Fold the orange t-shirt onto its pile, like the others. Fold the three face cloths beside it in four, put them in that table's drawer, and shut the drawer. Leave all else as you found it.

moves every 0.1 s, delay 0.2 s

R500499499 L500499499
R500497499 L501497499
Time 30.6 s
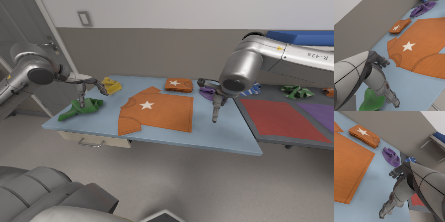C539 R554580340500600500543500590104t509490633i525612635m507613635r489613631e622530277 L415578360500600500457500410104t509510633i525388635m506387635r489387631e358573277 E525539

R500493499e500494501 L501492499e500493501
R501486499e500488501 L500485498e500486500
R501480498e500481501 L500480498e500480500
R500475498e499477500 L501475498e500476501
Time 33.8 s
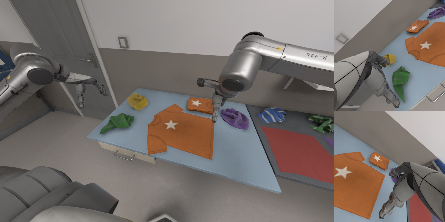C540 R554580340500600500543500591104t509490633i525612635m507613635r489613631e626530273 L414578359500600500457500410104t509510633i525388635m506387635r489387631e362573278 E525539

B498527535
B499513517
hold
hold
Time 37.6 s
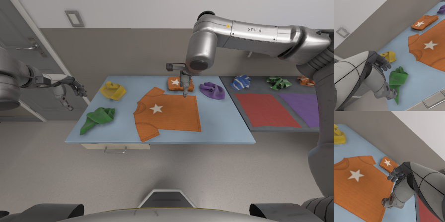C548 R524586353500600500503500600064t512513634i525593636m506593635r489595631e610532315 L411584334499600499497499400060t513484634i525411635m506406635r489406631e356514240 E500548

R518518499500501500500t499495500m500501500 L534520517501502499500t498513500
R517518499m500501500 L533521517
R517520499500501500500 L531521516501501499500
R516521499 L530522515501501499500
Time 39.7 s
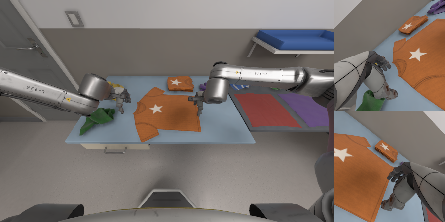C548 R545617353500600500507500600069t512508634i525593636m506594635r489595631e626548305 L445611353500600500493500400069t512492634i525407635m506406635r489406631e382510286 E500548

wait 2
L499498499
L497497499
L494495499500501502500
L490493499501502503500
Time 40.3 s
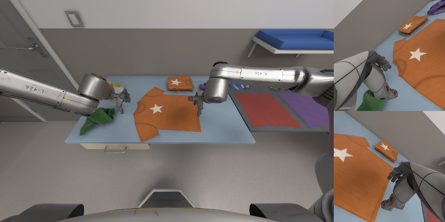C548 R545617353500600500507500600069t512508634i525593636m506594635r489595631e626548305 L444611353500600500493500400069t512492634i525407635m506406635r489406631e381510286 E500548

L487489499501503504500
L483487498500503504500
L479484498500504505500
L476481497501505506500e494486481
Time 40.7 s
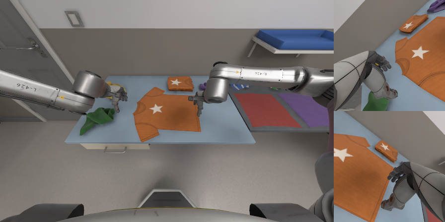C548 R545617353500600500507500600069t512508634i525593636m506594635r489595631e626548305 L439607353495600501490500401069t512492634i525407635m506406635r489406631e379507281 E500548

L473479496501505506500e494485478
L472478494501506506500e492487476
L472478493501506506500e490489473
L472477491501507505500e490491471
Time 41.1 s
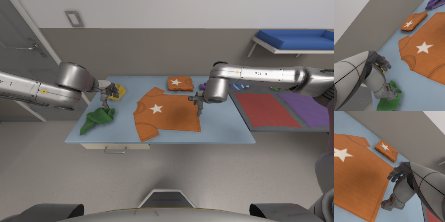C548 R545617353500600500507500600069t512508634i525593636m506594635r489595631e626548305 L427599352487599503482501402069t512492634i525407635m506406635r489406631e375501271 E500548

L473477490501508504500e489493469
L475478489501509503500e487496469
L478480488502510503500e486501469
L481482488503510500500e485506469
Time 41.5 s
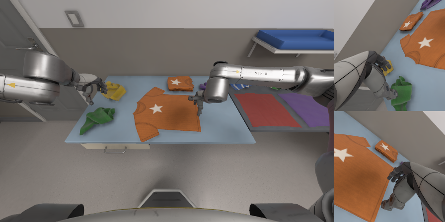C548 R545616353500600500507500600069t512508634i525593636m506594635r489595631e626547305 L417591349482598506472501404069t512492634i525407635m506406635r489406631e371499261 E500548

L481486491503504495500e482513470
R500499499 L479489495504494487500e479523472
L477495500503484478500e475535474
L480502505501477471500e475545481
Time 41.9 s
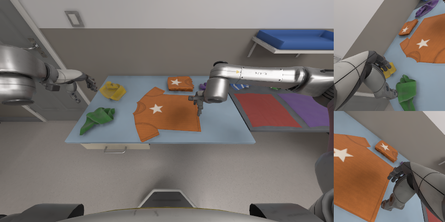C548 R545617353500600500507500600069t512508634i525593636m506594635r489595631e626548305 L408584345488598512464507407069t512492634i525407635m506406635r489406631e362503246 E500548

L487510508498475468500e477551490
L496516509497478472500e481553499
L505519508495483481500e485553508
L512522507494487488500e489554516
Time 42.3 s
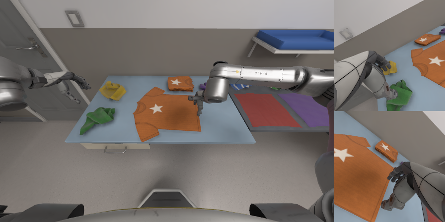C548 R545616353500600500507500600069t512508634i525593636m506594635r489595631e626548305 L404587349529595515504514401069t512492634i525407635m506406635r489406631e351527238 E500548

L520522509494491493500e494549525
L526521511494493496500e499544533
L532518512494494498500e502537538
L536516511495496499500e507531542
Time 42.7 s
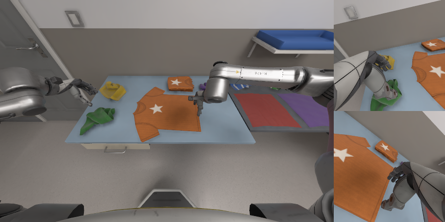C548 R545617353500600500507500600069t512508634i525593636m506594635r489595631e626548305 L410596353539591512519504402069t512492634i525407635m506406635r489406631e348542244 E500548

L539515510496499502500e511525544
L541517509496503506500e514523546
L541517508497507509500e518518548
L541518505498510511500e521516547
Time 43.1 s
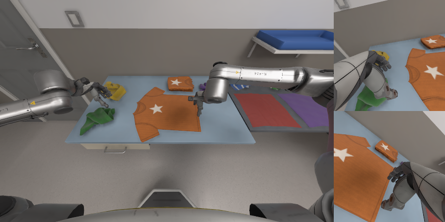C548 R545617353500600500507500600069t512508634i525593636m506594635r489595631e626548305 L425604357538592506523497403069t512492634i525407635m506406635r489406631e350555260 E500548

L539516503499511513500e522512544
L536513502500511513500e522507540
L532509501501510512500e522503536
L528507500501510511500e520500531
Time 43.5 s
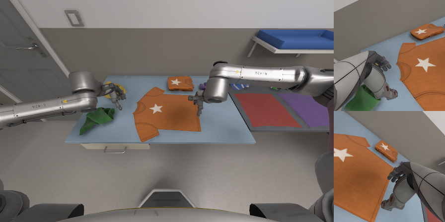C548 R545617353500600500507500600069t512508634i525593636m506594635r489595631e626548305 L441612359522597499510497401069t512492634i525407635m506406635r489406631e358562279 E500548

L523505500501508510500e519499527
L518503500501507509500e518499523
L514502499501505507500e513498517
L510500499501504504500
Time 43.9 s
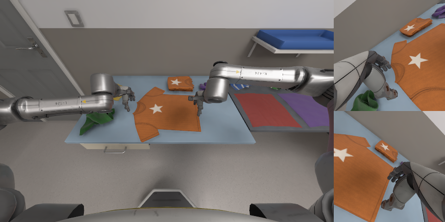C548 R545617353500600500507500600069t512508634i525593636m506594635r489595631e626548305 L452615360505600499496499400069t512492634i525407635m506406635r489406631e368562294 E500548

L506500499501502502500
hold
hold
hold
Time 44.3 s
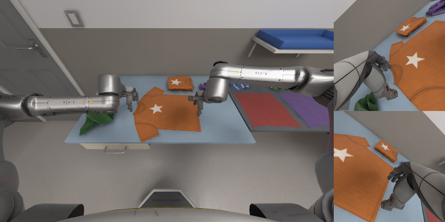C548 R545616353500600500507500600069t512508634i525593636m506594635r489595631e626547305 L454615360500600500493500400069t512492634i525407635m506406635r489406631e370561297 E500548

R501508499 L500508499
R503518499 L500518499
R505528499 L500528499
R506533500 L500535499
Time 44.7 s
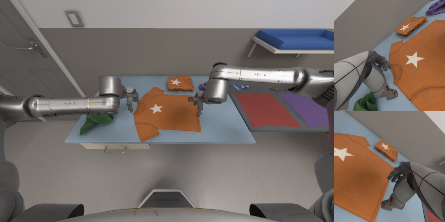C548 R545620353500600500507500600069t512508634i525593636m506594635r489595631e626549305 L454619360500600500493500400069t512492634i525407635m506406635r489406631e371564297 E500548

R506536500 L500538499e504523498
R506536499 L500537499
R505529499 L500530499
R503521499 L500522498
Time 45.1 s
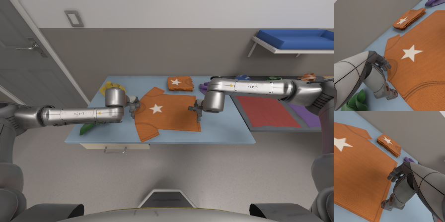C548 R548635353500600500507500600069t512508634i525593636m506594635r489595631e626558304 L454635360500600500493500400069t512492634i525407635m506406635r489406631e372573296 E500548

R502510499 L500511499
hold
L500499499
hold
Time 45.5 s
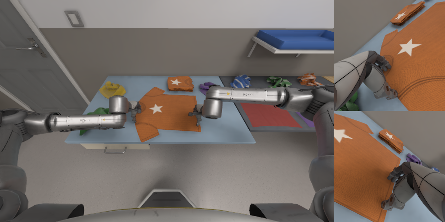C548 R549641353500600500507500600069t512508634i525593636m506594635r489595631e626561304 L454641360500600500493500400069t512492634i525407635m506406635r489406631e373578295 E500548

hold
R500500499 L500500499
R500501499 L500502499
R500502499 L500503499
R500503499 L500503499
R500503499 L500503499
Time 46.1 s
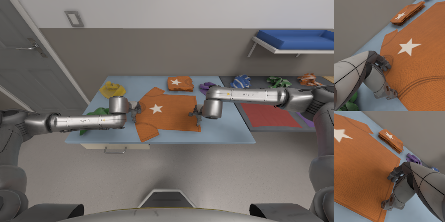C548 R549642353500600500507500600069t512508634i525593636m506594635r489595631e626562304 L454642360500600500493500400069t512492634i525407635m506406635r489406631e373578295 E500548

R500502499 L500503499
R500502499 L500503499
R499502499 L500504499
R499503499 L500504499
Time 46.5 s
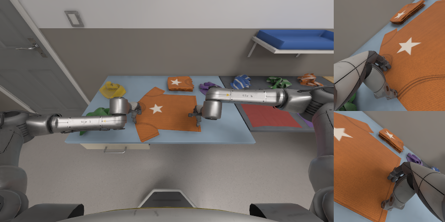C548 R549643353500600500507500600069t512508634i525593636m506594635r489595631e626563304 L454643360500600500493500400069t512492634i525407635m506406635r489406631e373579294 E500548

hold
hold
Li501499500
L500503499
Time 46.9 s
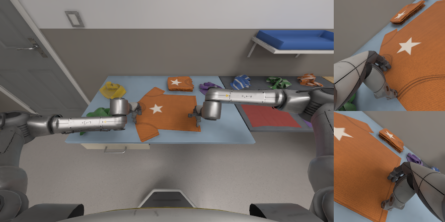C548 R548644354500600500508500600069t512508634i525593636m506594635r489595631e626563304 L454644361500600501493501400069t512492634i525407635m506407635r489406631e373580295 E500548

hold
Lm500499501
hold
R500502499500500501500t500501500i500499500m500498501r500498500 Lt500498500i500502500m500501501r500502500
Rt501505500i500496500m500495500r500495500 L500503498500501501500t501495500i500505500m500505501r500505500
R500502499501500500500 Li500505500
Ri500496500m500495500r500495500 L500503498500500500500t501495500i500505500m500505500r500505500
Rt501505500i500495500m500495500r500495500 Lt501495500i500505500m500505500r500505500
Ri500495500m500495500r500495500 Li500505500m500505500r500505500
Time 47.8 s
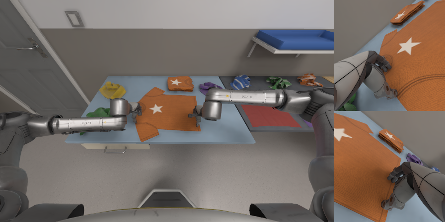C548 R548643354500600501507499600065t512510634i525591636m506590635r489591631e626563304 L454644361500600502492502400063t512489634i525410635m506410635r489410631e373580295 E500548

Rt501505500i500495500m500495500r500495500 Lt501495500i500505500m500505500r500505500
Rt501505500i500495500m500495500r500495500 Lt501495500i500505500m500505500r500505500
Rt501505500i500495500m500495500r500495500 Li500505500m500505500r500505500
Rt501505500i500495500m500495500r500495500 Lt501495500i500505500m500504500r500505500
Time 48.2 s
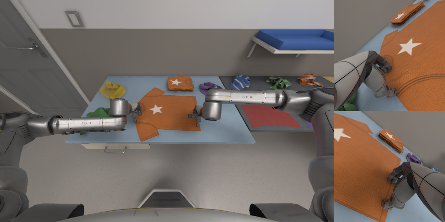C548 R548643354500600501507499600056t512512634i525585636m506584635r489584631e626563304 L454644361500600502493502400054t513486634i525415635m506415635r489416631e373580295 E500548

R500501499t501505500i500495500m500495500r500495500 Li500505500m500504500r500505500
Rt501505500i500494500m500495500r500495500 Lt501495500i500505500m500504500r500505500
R500502499t501505500i500494500m500495500r500495500 Lt501495500i500505500m500504500r500505500
Rt501505500i500494500m500495500r500495500 Li500505500m500504500r500505500
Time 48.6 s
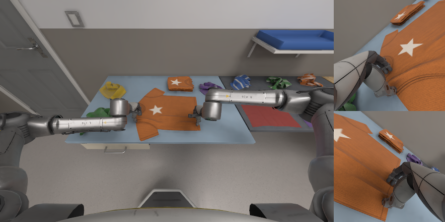C548 R548643354500600501507499600047t513516634i525580636m506578635r489578631e626563304 L454644361500600502493502400046t513483634i525420635m506420635r489422631e373580294 E500548

Ri500494500m500495500r500495500 Lt501496500i500505500m500504500r500505500
Rt501505500i500494500m500495500r500495500 Lt501496500i500505500m500504500r500505500
Rt501505500i500494499m500495500r500495500 Lt501496500i500505500m500504500r500505500
Rt501505500i500494499m500495500r500495500 Lt501496500i500505500m500504500r500505500
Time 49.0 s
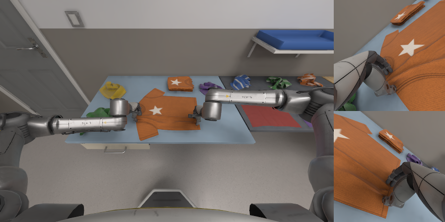C548 R548643354500600502507498600038t514520634i525574636m506573635r489572631e626563304 L454644361500600502493502400038t514479634i525425635m507424635r489428631e373580294 E500548

Rt501505500i500495500m500495500r500495500 Lt501496500i500505500m500504500r500505500
Rt501505500m500496500r500495500 Lt501496500i500505500m500504500r500505500
Rt501505500i500496500m500496500r500495500 Lt501496501i500505500m500504501r500505500
Rt501505500i500495500m500496500r500495500 Lt501496501i500505500m500504501r500505500
